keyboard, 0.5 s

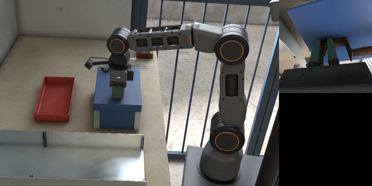R -26 706 1124, 1 100 0, 1 0 100, 12. Base. Camera 1648, 3 53 85, 100 -6 0

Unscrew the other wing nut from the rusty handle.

> q1 z29
